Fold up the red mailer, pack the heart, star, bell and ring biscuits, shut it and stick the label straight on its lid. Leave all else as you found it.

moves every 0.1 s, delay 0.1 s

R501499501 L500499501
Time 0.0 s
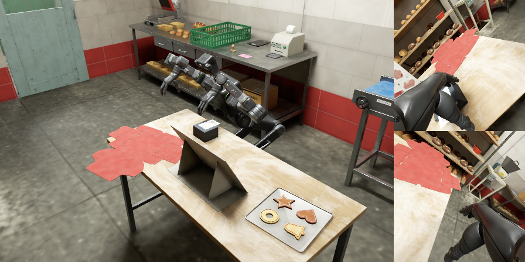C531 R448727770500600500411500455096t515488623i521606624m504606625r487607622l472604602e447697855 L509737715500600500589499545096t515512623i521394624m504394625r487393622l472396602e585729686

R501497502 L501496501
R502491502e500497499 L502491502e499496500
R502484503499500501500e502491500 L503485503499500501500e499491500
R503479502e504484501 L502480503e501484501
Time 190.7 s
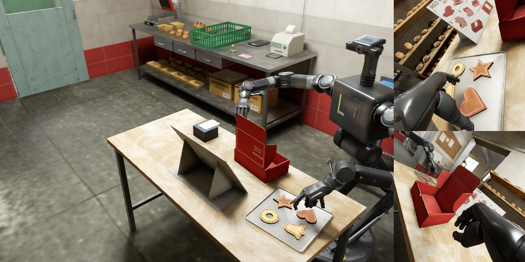C531 R561729660490591459478457412010t515534624i521559625m504559625r488560621l473562610e637697736 L611753507499600500600501499096t515511623i523396625m506395625r490460566l478461560e712709486

L499530503
L500521501
L500510500
hold
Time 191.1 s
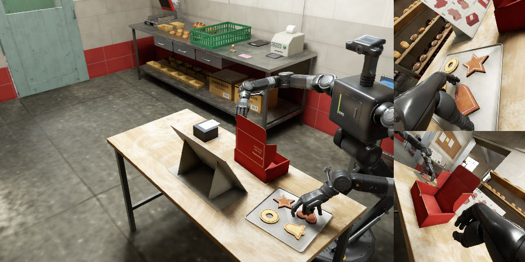C531 R561729660490591459478458412010t515534624i521559625m504559625r488560621l473562610e637697736 L611763508499600500600501498096t515511623i523396625m506395625r490460566l478461560e712713488

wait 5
L501498500
hold
hold
hold
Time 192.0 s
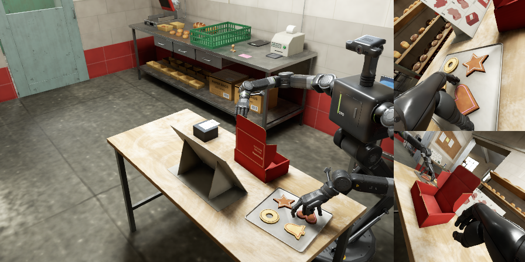C531 R561729660490591459478458412010t515534624i521559625m504559625r488560621l473562610e637697736 L611762508498600500600501498096t515511623i523396625m506395625r490460566l478461560e712713488

Lt500491501i500506501m500506500
Lt500485501i500512501m500511500
Lt500486501i500512500m500512500
Lt500489500i500510499m500512500
Lt500501500i500498500m500512500
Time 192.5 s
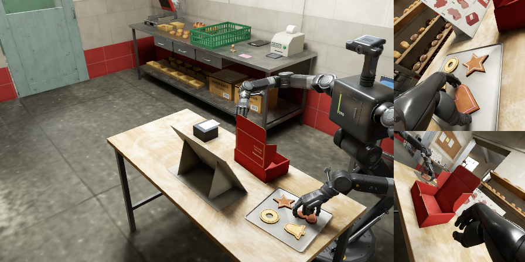C531 R561729660490591459478458412010t515534624i521559625m504559625r488560621l473562610e637697736 L611763508499600500600501498074t515497625i523408625m506409625r490460566l478461560e712713488

Lt501496500i500501500m500499500
Lt501489501i500503501m500499500r500499498l500499498
Lt500481500i500507501m500501500r500500497l501500497
Lt500484500i500507501m500506500r500500497l501499497
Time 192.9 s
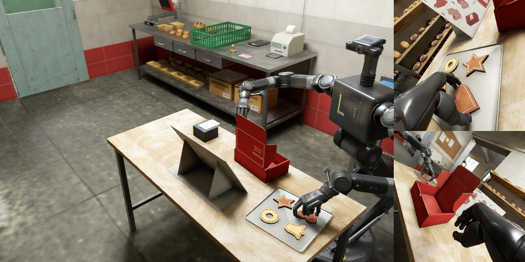C531 R561729660490591459478458412010t515534624i521559625m504559625r488560621l473562610e637697736 L611763508499600500600501498073t515496625i524407626m506408625r490460565l478461559e712713488

Lt500487499i499509500m500507499r500500497l501499497
Li499510500m500508499r500500497
Lm500507499r500500497l500500498
Lt501486500i499508501m500505500r500500497l500500498
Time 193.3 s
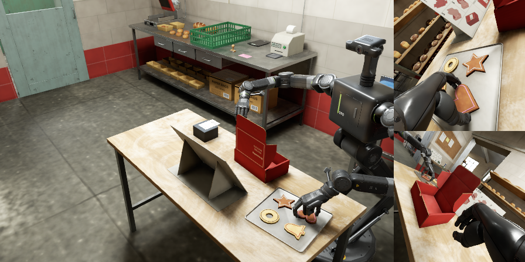C531 R561729660490591459478458412010t515534624i521559625m504559625r488560621l473562610e637697736 L611763508499600500600501498071t515495624i524408625m506410625r490460561l479460555e712713488

hold
Lr500499497l500499498
hold
hold
Lr500499499l500499498
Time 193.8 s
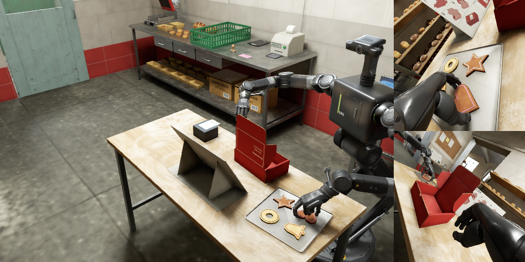C531 R561729660490591459478458412010t515534624i521559625m504559625r488560621l473562610e637697736 L611763508499600500600501498071t515495624i524407626m506410625r490459557l478459552e712713488

L500493499
L500483499
L500474500r499499499
L501472501
L501477500
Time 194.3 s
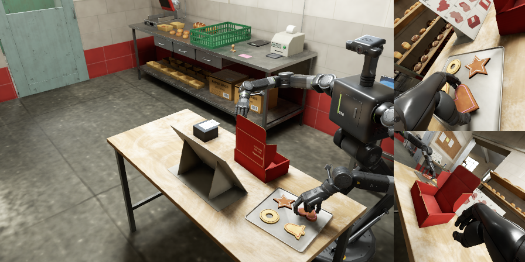C531 R561729660490591459478458412010t515534624i521559625m504559625r488560621l473562610e637697736 L611757508498600500600502498071t515495624i524407626m506409625r490458557l478458551e712711487

L501488500
hold
hold
L503494522500503500500
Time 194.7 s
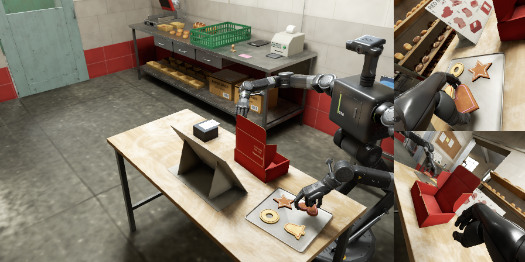C531 R561729660490591459478458412010t515534624i521559625m504559625r488560621l473562610e637697736 L611751508498600500600502498071t515495624i524407626m506409625r490458556l478458550e711709486

L506489544500506500500
L508486556500508500500
L508486556500509499500
L507486556500509499500
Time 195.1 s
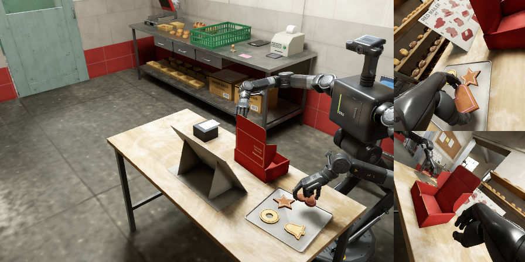C531 R561729660490591459478458412010t515534624i521559625m504559625r488560621l473562610e637697736 L613747525498600500599502490071t515495624i524407626m506409625r490458556l478458550e706712488

L507486556500509500500
L507486556501508500500e470509511
L506486555501508499500
L501488555500509499500
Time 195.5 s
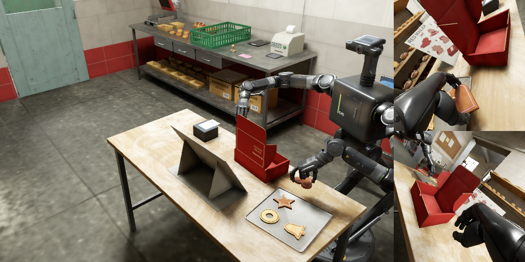C531 R561729660490591459478458412010t515534624i521559625m504559625r488560621l473562610e636697736 L615742545499600500598501479071t515495624i524407626m506409625r490458556l478458550e698716491

L494491555500509499500
L486493555500509500500
L480495552500508500500
L476497551500506500500
